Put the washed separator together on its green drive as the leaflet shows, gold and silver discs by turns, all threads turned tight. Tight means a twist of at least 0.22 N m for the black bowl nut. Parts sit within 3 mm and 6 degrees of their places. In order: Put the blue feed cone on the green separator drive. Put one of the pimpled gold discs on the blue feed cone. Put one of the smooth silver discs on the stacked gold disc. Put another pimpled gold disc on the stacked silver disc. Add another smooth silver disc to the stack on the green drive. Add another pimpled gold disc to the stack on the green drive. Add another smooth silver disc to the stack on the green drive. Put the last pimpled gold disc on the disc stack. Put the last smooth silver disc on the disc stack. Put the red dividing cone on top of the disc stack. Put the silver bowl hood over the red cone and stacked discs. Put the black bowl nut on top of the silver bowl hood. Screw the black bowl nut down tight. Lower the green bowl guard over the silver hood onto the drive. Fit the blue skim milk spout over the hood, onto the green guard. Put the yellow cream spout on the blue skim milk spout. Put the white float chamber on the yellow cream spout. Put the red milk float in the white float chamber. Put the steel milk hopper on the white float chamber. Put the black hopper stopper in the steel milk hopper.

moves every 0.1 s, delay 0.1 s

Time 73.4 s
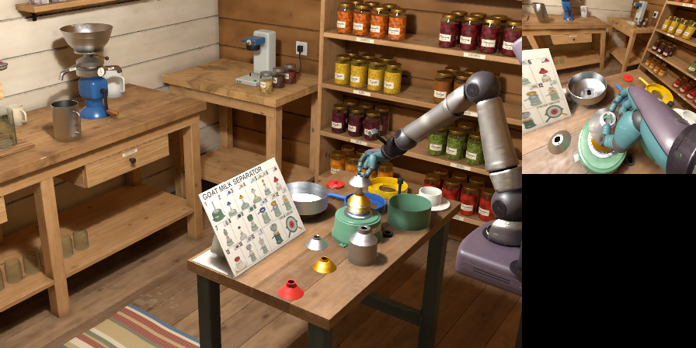C523 R588727798451587493485500599015t517525607i517566609m507545562r490543555l478541551e663625723

R502522500
R501529500
R501532499
R500528499e510518530
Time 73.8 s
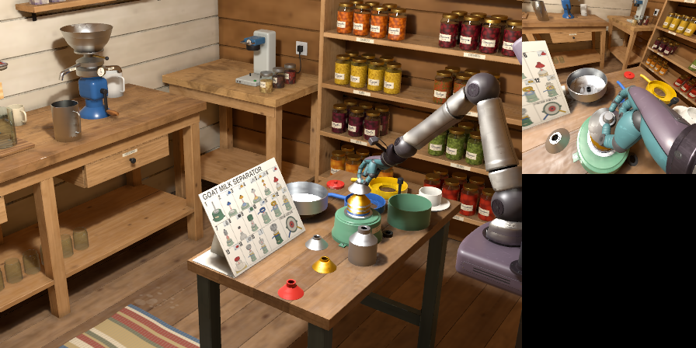C523 R589735798451587492485500599015t516525607i517565609m507545562r490543555l478541551e665629732

R500518499
hold
hold
Rt502511495i502487494
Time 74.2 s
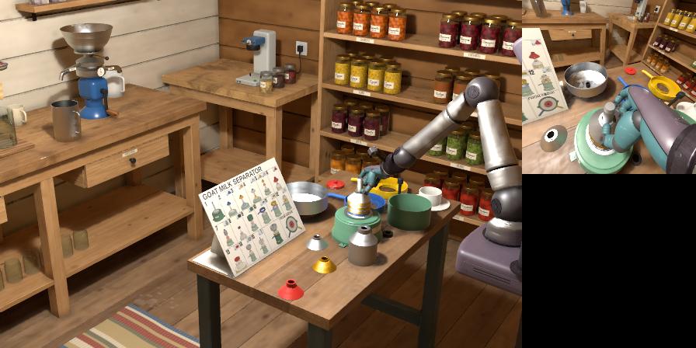C523 R589743798451587492485500599014t517526607i517565609m507545562r490543555l478541551e668634740

Rt502512495
Rt502509496i502490495
Rt500503499i500496499
R500499499t500499500i500501500
